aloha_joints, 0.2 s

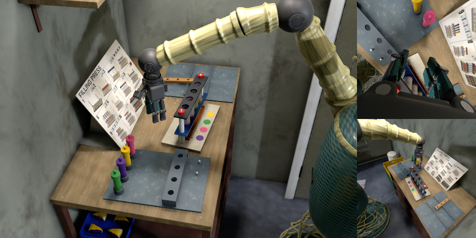R joints 150 -7 10 85 2 -65 -29, 796 -58 191, 0 0 -100, 65 -76 0, 48. Torso joints 476. Camera 405 997 1140, 21 -72 -66, -97 -25 -3
[2.624, -0.130, 0.170, 1.479, 0.032, -1.134, -0.510, 0.43, 0.476]

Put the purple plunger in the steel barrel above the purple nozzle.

[2.566, -0.168, 0.216, 1.385, 0.023, -1.163, -0.533, 0.43, 0.476]
